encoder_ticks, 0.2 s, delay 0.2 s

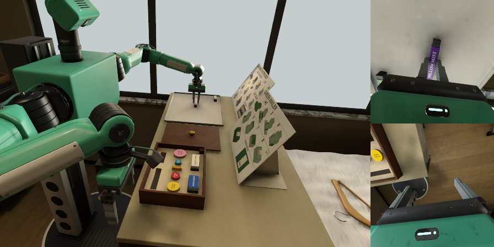R joints 104 82 -88 128 -78 101 -138, 404 -393 1033, 0 0 -100, 9 -100 0, 110. L joints 101 92 -114 93 -91 77 -82, 444 656 847, 1 -1 -100, -99 -11 0, 19. Torso joints 584. Base. Camera 608 -749 1469, -14 86 -49, 98 19 4
3237,2987,1049,3505,1157,3202,473,110,3202,3089,750,3111,1016,2923,1117,19,584,0,0,2048

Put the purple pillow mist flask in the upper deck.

3237,2987,1049,3505,1157,3202,472,110,3209,3093,765,3114,1016,2948,1116,13,584,0,0,2048
